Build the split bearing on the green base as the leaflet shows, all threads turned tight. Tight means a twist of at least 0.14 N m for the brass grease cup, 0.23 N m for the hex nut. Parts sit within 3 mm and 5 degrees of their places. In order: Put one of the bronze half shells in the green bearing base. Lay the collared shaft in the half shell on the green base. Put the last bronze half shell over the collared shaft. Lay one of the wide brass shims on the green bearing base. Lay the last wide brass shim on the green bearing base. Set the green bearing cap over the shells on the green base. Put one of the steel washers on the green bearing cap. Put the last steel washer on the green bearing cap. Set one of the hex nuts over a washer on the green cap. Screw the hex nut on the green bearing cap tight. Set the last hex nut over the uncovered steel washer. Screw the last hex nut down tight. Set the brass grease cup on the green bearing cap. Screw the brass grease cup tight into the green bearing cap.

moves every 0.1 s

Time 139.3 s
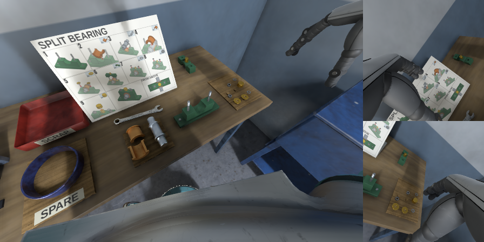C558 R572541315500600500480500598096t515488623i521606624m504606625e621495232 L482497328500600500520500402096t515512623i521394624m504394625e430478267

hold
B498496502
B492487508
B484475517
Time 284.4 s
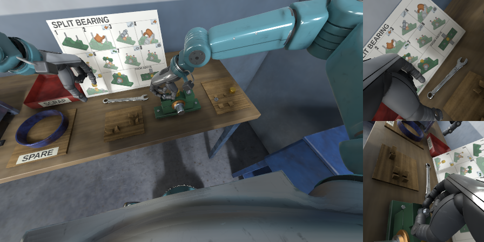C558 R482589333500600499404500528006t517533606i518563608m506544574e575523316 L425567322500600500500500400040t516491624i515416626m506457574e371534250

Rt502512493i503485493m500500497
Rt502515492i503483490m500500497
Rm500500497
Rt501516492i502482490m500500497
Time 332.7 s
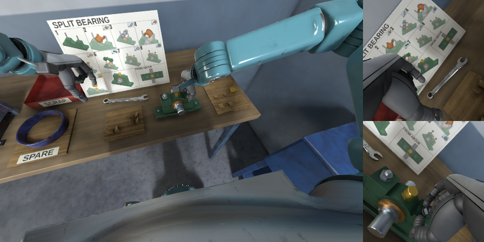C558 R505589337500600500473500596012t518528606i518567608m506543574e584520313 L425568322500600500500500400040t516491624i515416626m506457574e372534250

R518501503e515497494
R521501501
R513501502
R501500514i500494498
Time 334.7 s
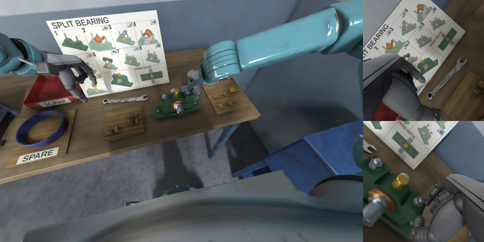C558 R511589338500600500474500596013t517528607i517568608m506543574e588520311 L425568322500600500500500400040t516491624i515416626m506457574e371534250

R492500511i500496499
R488501507i500499499
R490500501i500501500
R494500499
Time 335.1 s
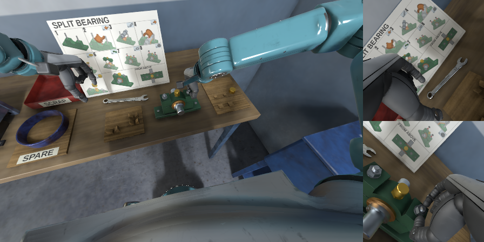C558 R507589341500600500474500596011t517528607i518565607m506543574e584520313 L425568322500600500500500400040t516491624i515416626m506457574e371534250

hold
R500500500
hold
R498500499
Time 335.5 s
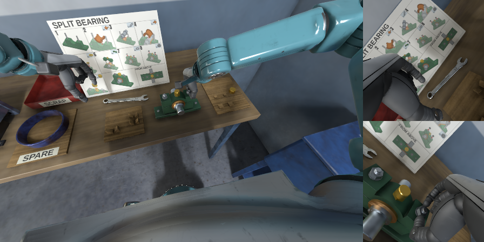C558 R507589341500600500474500597012t517528607i517566608m506543574e584521313 L425568322500600500500500400040t516491624i515416626m506457574e371534250

R494500498
R492500496
R494500491
R499500490
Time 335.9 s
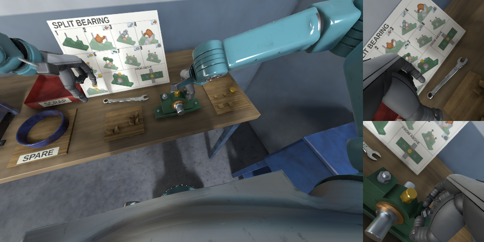C558 R504589338500600500474500596012t517528607i517566608m506543574e582521314 L425568322500600500500500400040t516491624i515416626m506457574e371534250

R505500495e505497498
R510500500e510496496
R514501503
R518501504
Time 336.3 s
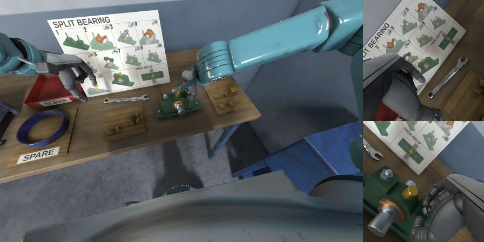C558 R506589337499600500472500596013t517528607i519568609m506543574e585520313 L425568322500600500500500400040t516491624i515416626m506457574e372534250

R521501503
R520502505i499495498
R504500514i500494498
R493499521
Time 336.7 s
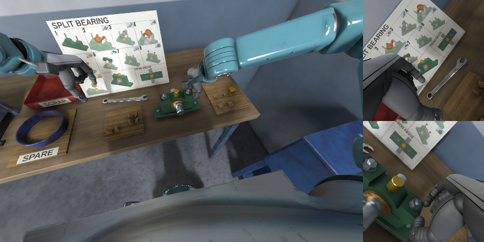C558 R511589341500600500474500596012t517528607i517566608m506543574e588520312 L425568322500600500500500400040t516491624i515416626m506457574e371534250

R489500513i499500500
R489500502i500501500
R488499498t501501499
R486500499
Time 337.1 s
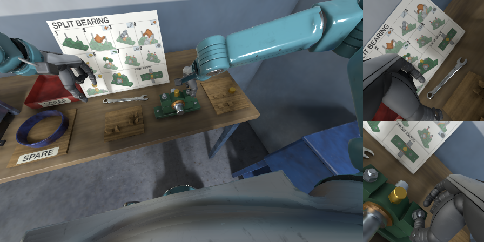C558 R506589343500600500474500596014t516526608i517566608m506543574e583521314 L425568322500600500500500400040t516491624i515416626m506457574e371534250

R485500502t502502498e487496504
R489500500t502503498
R498500487
R507500478
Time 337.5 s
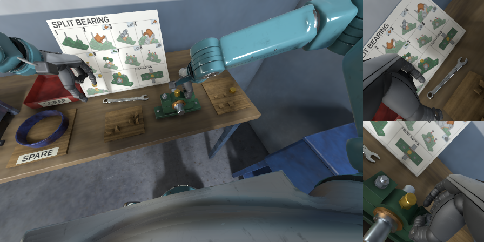C558 R503589340500600500474500596012t518528606i517567608m506543574e580520314 L425568322500600500500500400040t516491624i515416626m506457574e371534250

R511499486
R511500498t500499500
R513501503
R518501503t499499501i499498500
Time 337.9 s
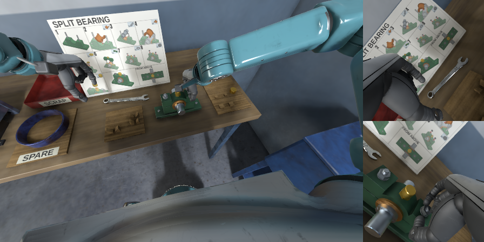C558 R508588338500600501473499596015t518527606i518571609m506543574e585520313 L425568322500600500500500400040t516491624i515416626m506457574e372534250

R519501500
R511501501i500494499
R500501514i500494499e499498500
R492500521i500496499
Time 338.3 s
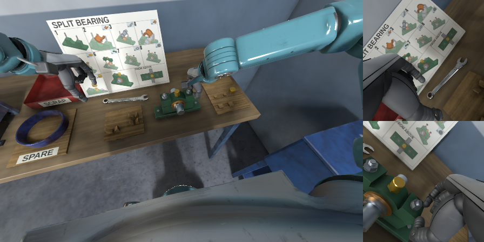C558 R511589341500600500474500597012t517527607i517565608m506543574e588520312 L425568322500600500500500400040t516491624i515416626m506457574e371534250

R489500511i500500499
R488500499i500502500
R489500497
R489500500t501501499
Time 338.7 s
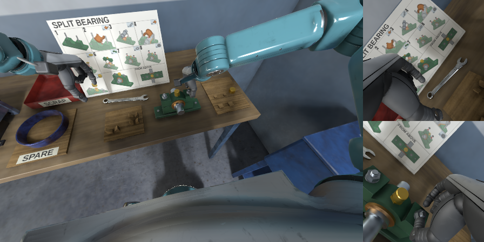C558 R506589342500600500474500596013t516526607i518566608m506543574e583520313 L425568322500600500500500400040t516491624i515416626m506457574e371534250

R487500503
R490500500t502502499
R499500489t501503498
R508500481t500501499
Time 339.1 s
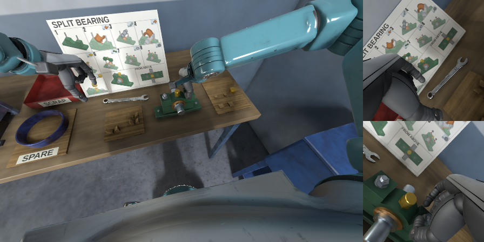C558 R504589339500600500474500596012t518528606i518566608m506543574e580520314 L425568322500600500500500400040t516491624i515416626m506457574e371534250

R512499490
R512500500t500499501
R513501503e512497495
R515502500
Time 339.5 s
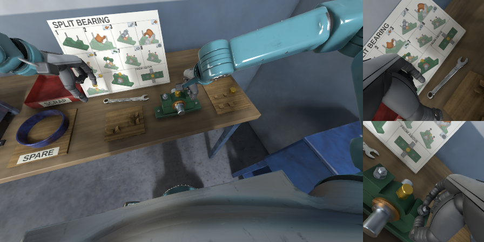C558 R508589339500600500474500596014t518528607i517569608m506543574e585520313 L425568323500600500500500400040t516491624i515416626m506457574e372535250

R515501497i499496499
R509502498
R500501505i500495499
R493500510i500497499
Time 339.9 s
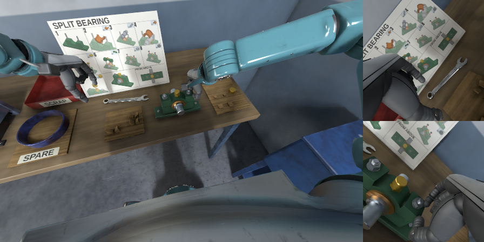C558 R510589340500600500474500597012t518527607i517565608m506543574e588521312 L425568323500600500500500400040t516491624i515416626m506457574e371535250

R489500506
R489500501i500500499
Ri500502500
hold
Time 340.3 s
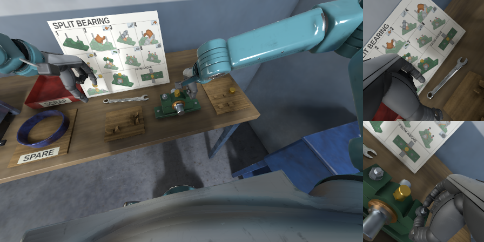C558 R507589341500600500474500596012t518527607i518566607m506543574e584521313 L425568323500600500500500400040t516491624i515416626m506457574e371535250

hold
R495500499
R491500497
R492500492
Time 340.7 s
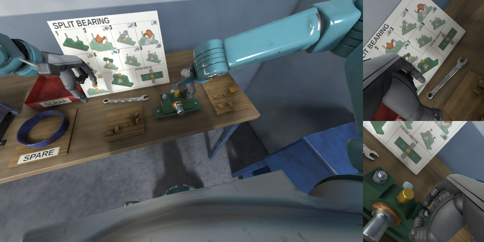C558 R505589340500600500474500597013t518527607i518566607m506543574e582521314 L425568323500600500500500400040t516491624i515416626m506457574e371535250

R498500490
R505500495
R510500503e510496496
R513500504e511496495
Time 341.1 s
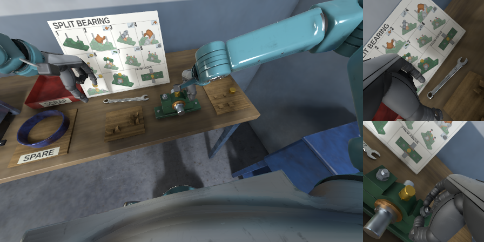C558 R506589338500600500473500596014t518527607i518569608m506543574e583520313 L425568323500600500500500400040t516491624i515416626m506457574e371535250

R513501501i500497500e511500496
R513501497
R512501496i500495499
R504500503
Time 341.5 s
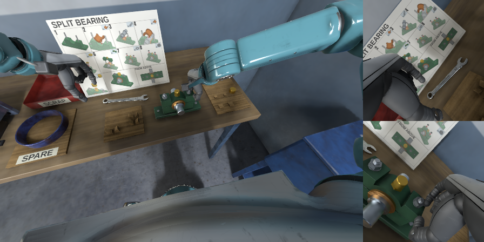C558 R511589338500600500474500597013t518527607i517566608m506543574e588520311 L425568322500600500500500400040t516491624i515416626m506457574e371534250

R495500509i500496499
R489500508i500499500
R488500502i500501500
R493500499
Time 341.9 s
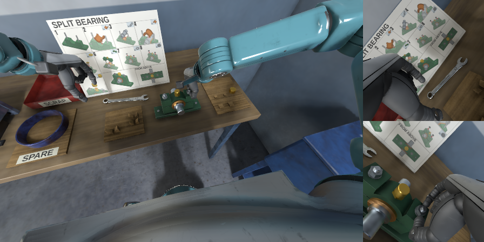C558 R507589340500600500474500596012t518527607i517565608m506543574e585520313 L425568322500600500500500400040t516491624i515416626m506457574e371534250

hold
Ri500501500
hold
R499500500500497500500
R499501501500482500500
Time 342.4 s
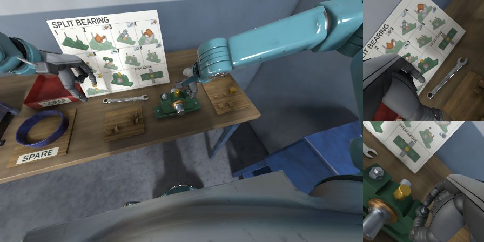C558 R507589340500600500473500596013t518527607i518566608m506543574e584520313 L425568322500600500500500400040t516491624i515416626m506457574e371534250

R499501502500465500500e521501491
R500501501500458500500
R500500500500459500500
R499499501500473501500e508497495
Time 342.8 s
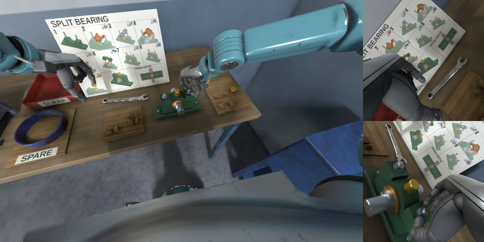C558 R506588340501600500431501573013t518527607i518566608m506543574e593520309 L425567322500600500500500400040t516491624i515416626m506457574e371534250

R499500501500489501500t500503500i500498500
R500500500t500505500i501495500
hold
Ri501495500
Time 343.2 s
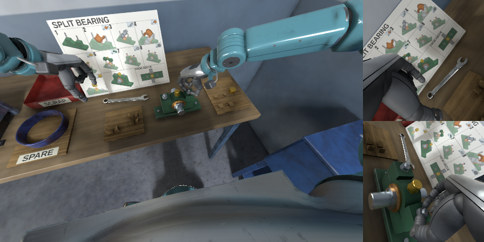C558 R506589341500600500420500560007t518531607i518563608m506543574e593520309 L425568322500600500500500400040t516491624i515416626m506457574e371534250

Rt500499500i500495500
Rt500499499i500498499
Rt500507496i501492495m500500498
Rt501514493i503487492m500500497
Rt501515492i503485491m500500497
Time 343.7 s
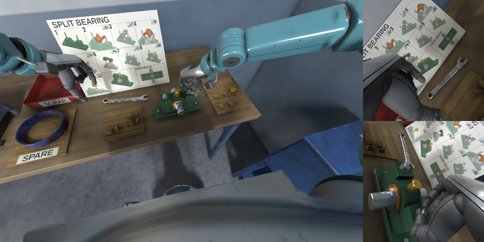C558 R506589341500600500420500560005t518532606i519560608m506543572e593520309 L425568322500600500500500400040t516491624i515416626m506457574e371534250

Rt502515492i503483490m500500497
Rt501516491m500500497
Rm500500497
Rt503517491m500500497
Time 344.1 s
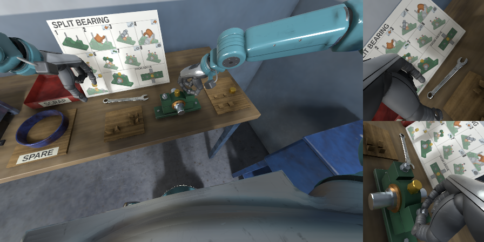C558 R506589341500600500420500560004t517533606i518560608m506544568e593520309 L425568322500600500500500400040t516491624i515416626m506457574e371534250

R501500500500501500500
R501501500500510500500i504482489m500500497
R501501500500521500500
R501501500500526500500
